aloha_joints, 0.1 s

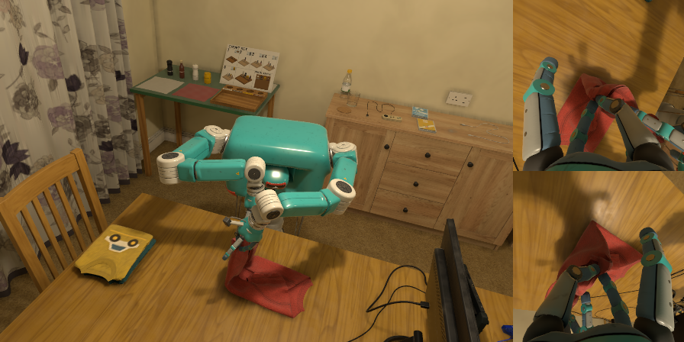R joints 96 38 -63 111 92 -92 32, 402 -36 189, 14 12 -98, 47 86 17, 1, tips 0 -7 123, 76 0 122, 0 8 123, -76 0 122. L joints 98 15 -57 54 -83 88 -59, 526 -78 200, -8 -37 -93, -47 -81 36, 0, tips 0 4 125, 75 0 122, 0 -9 126, -76 0 122. Torso joints 324. Base. Camera 1340 16 1056, -82 -6 -56, -12 99 7
[1.713, 0.259, -0.989, 0.939, -1.442, 1.534, -1.036, 0.00, 0.000, 0.004, 0.125, 0.075, 0.000, 0.122, 0.000, -0.009, 0.126, -0.076, 0.000, 0.122, 1.679, 0.671, -1.100, 1.938, 1.611, -1.600, 0.563, 0.01, 0.000, -0.007, 0.123, 0.076, 0.000, 0.122, 0.000, 0.008, 0.123, -0.076, 0.000, 0.122, 0.324, 0.000, 0.000, 0.000]

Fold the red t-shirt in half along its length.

[1.717, 0.244, -0.987, 0.915, -1.440, 1.533, -1.054, 0.00, 0.000, -0.027, 0.100, 0.075, 0.000, 0.122, 0.000, 0.032, 0.087, -0.076, 0.000, 0.122, 1.677, 0.678, -1.098, 1.942, 1.613, -1.602, 0.569, 0.00, 0.000, 0.019, 0.102, 0.076, 0.000, 0.122, 0.000, -0.027, 0.091, -0.076, 0.000, 0.122, 0.324, 0.000, 0.000, 0.000]
